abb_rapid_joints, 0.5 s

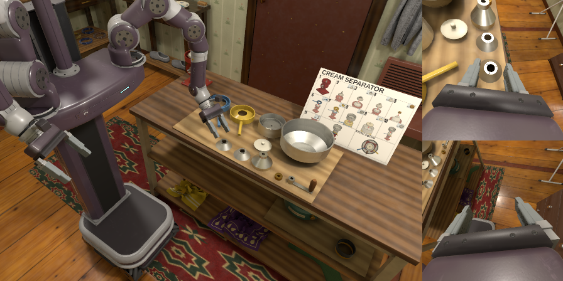R joints 58 -11 53 141 104 43 -4, 269 -252 310, 64 24 -73, 35 -94 0, 94. L joints 50 52 65 66 116 52 -5, 394 337 76, 73 -21 -65, -29 -96 -1, 52. Torso joints 821. Base. Camera 901 -514 933, -41 61 -68, 83 56 1
T_ROB_R: MoveAbsJ [58.1,-11.2,52.8,140.7,104.1,43.4,-3.9], vmax, fine, tool0;
T_ROB_R: g_MoveTo 94.0;
T_ROB_L: MoveAbsJ [50.1,52.2,65.5,66.2,116.3,51.6,-4.8], vmax, fine, tool0;
T_ROB_L: g_MoveTo 52.3;
Set_torso [821.5];
Set_base [0.0,0.0,0.0];

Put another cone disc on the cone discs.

T_ROB_L: MoveAbsJ [47.3,60.3,62.5,59.6,117.3,51.5,-2.6], vmax, fine, tool0;
